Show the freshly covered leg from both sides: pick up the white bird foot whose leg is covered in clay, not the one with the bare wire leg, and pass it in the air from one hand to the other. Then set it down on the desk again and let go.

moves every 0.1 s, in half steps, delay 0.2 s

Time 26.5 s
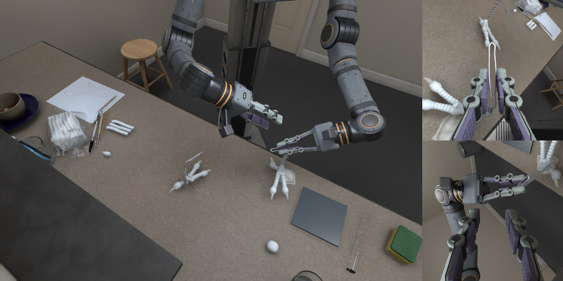C551 R541617359583555500448579534036e475605436 L558647359414550506477451584010e604595434

L503518503
hold
hold
hold
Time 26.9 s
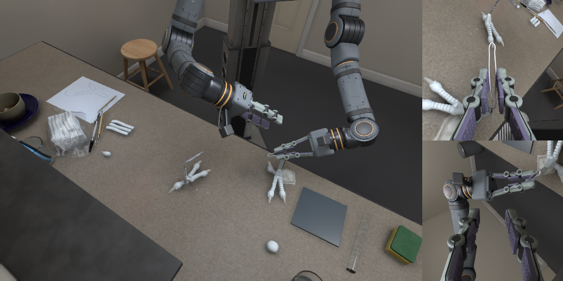C551 R541617359584555500448579534036e474605436 L558653359414550506477451584010e605591431

hold
L501498503500500500500
hold
hold
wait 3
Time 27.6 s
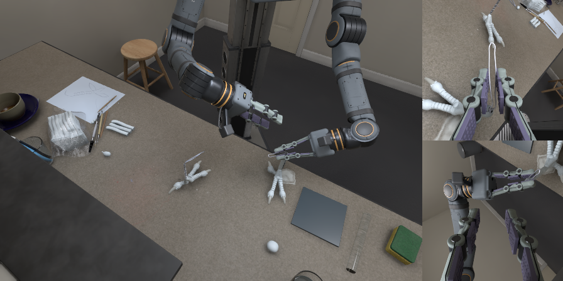C551 R541617359584555500448579534036e475605436 L558653359414550505477451584010e605591430

hold
hold
L500498504500500500534
hold
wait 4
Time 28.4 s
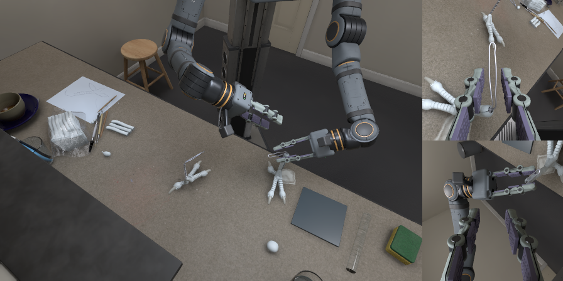C551 R541617359584555500448579534036e475605436 L558653358414550505477451584030e605591430

L507494505
L524486505
L546476502501500498500
L575458500
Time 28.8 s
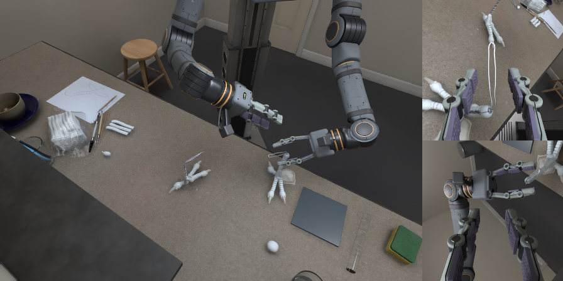C551 R541617359584555500448579534036e475605436 L558653359414550505477451584044e605591431

L594444499
L601440498
L592446498
L571458499
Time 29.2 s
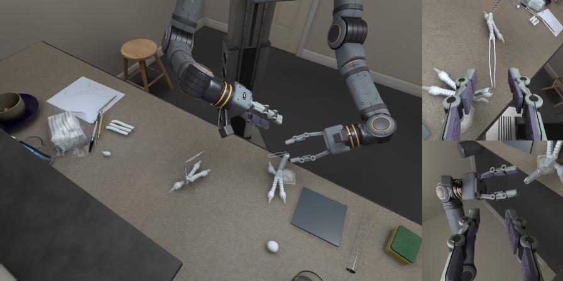C551 R541617359584555500448579534036e475605436 L569647358414551505476451584044e610594433

L547468501
L525482503
hold
hold
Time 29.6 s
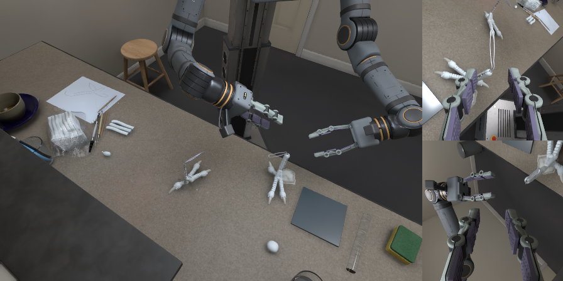C551 R541617359583555500448579534036e475605436 L583639357414551505476451584044e617594433

hold
hold
hold
hold
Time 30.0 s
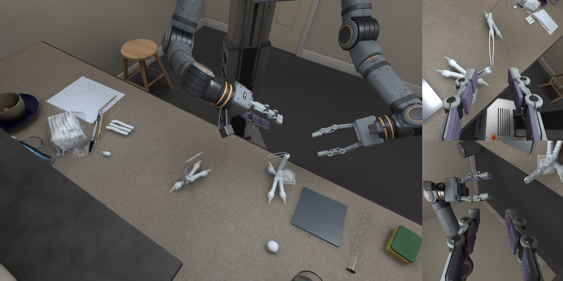C551 R541617359584555500448579534036e475605436 L584638358414551506477451584044e617593433

hold
hold
hold
hold
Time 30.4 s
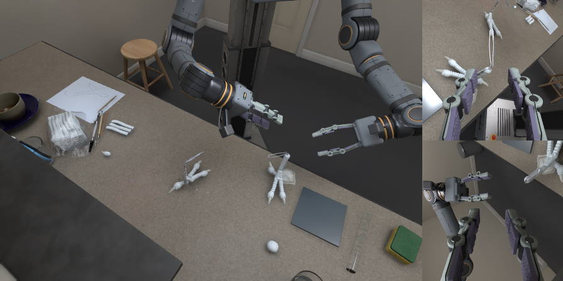C551 R541617359583555500448579534036e475605436 L584638358414551506477451584044e617593433

L501496503
hold
hold
hold
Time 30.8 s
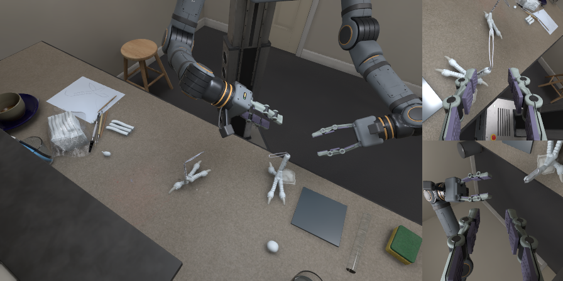C551 R541617359583555500448579534036e475605436 L584638358414551506477451584044e617593433

hold
hold
hold
hold
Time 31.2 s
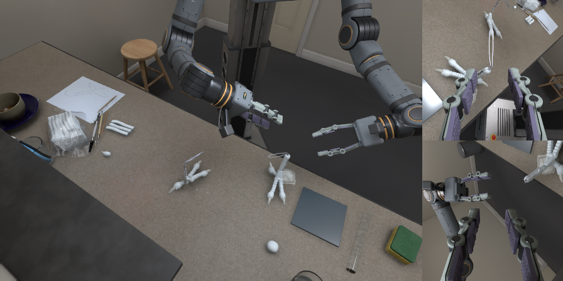C551 R541617359584555500448579534036e475605436 L584638357414551506477451584044e617593433

hold
hold
hold
hold
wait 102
done
